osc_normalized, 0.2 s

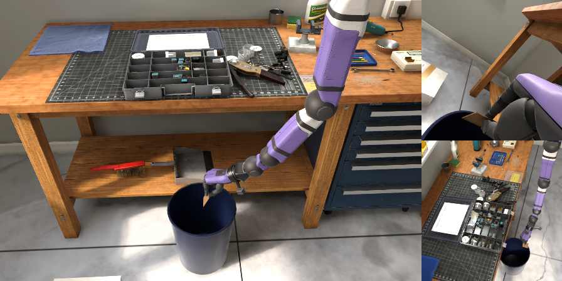R 344 -48 551, 28 -4 -96, 92 -27 28, 0, tips 15 41 122, 17 52 120, 7 32 70, -8 29 64, -17 31 56. Camera 376 884 1594, -4 -77 -64, -100 5 0

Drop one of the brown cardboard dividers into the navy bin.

[0.001, 0.001, -0.113, 0.000, 0.000, 0.000, 1.00, 0.000, 0.000, 0.000, 0.000, 0.000, 0.000, 0.000, 0.000, 0.000, 0.000, 0.000, 0.000, 0.000, 0.000, 0.000]
